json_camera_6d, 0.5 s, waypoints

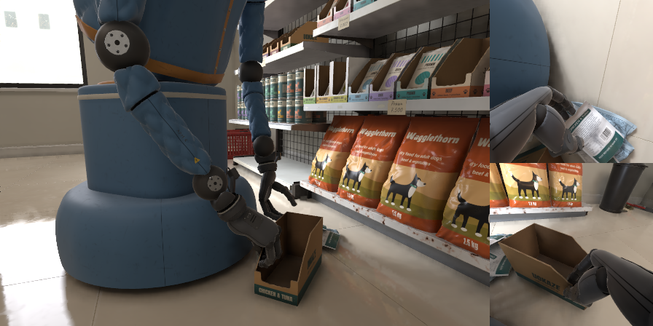R 45 207 700, 7 81 59, 90 20 -38, 0, tips 17 39 124, 24 53 126, 6 54 124, -13 53 121. L 137 152 988, 69 67 -27, 63 -74 -24, 43, tips 17 -17 124, 26 -76 125, 6 -76 125, -15 -76 121. Camera 407, -1 -98 -17
{"right": {"position": [0.045, 0.207, 0.700], "rotation": [0.423, -0.560, 0.713, 0.903, 0.196, -0.382], "gripper": 0.000, "thumb": [0.017, 0.039, 0.124], "index": [0.024, 0.053, 0.126], "middle": [0.006, 0.054, 0.124], "ring": [-0.013, 0.053, 0.121]}, "left": {"position": [0.137, 0.152, 0.988], "rotation": [0.358, -0.001, 0.934, 0.626, -0.742, -0.240], "gripper": 0.043, "thumb": [0.017, -0.017, 0.124], "index": [0.026, -0.076, 0.125], "middle": [0.006, -0.076, 0.125], "ring": [-0.015, -0.076, 0.121]}}

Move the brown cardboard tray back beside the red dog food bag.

{"right": {"position": [0.045, 0.207, 0.700], "rotation": [0.423, -0.560, 0.712, 0.903, 0.196, -0.382], "gripper": 0.000, "thumb": [0.019, 0.055, 0.119], "index": [0.023, 0.042, 0.121], "middle": [0.006, 0.051, 0.123], "ring": [-0.013, 0.051, 0.120]}, "left": {"position": [0.125, 0.110, 0.990], "rotation": [0.245, 0.053, 0.968, 0.849, -0.493, -0.188], "gripper": 0.043, "thumb": [0.017, -0.017, 0.123], "index": [0.026, -0.077, 0.124], "middle": [0.006, -0.077, 0.125], "ring": [-0.015, -0.076, 0.121]}}
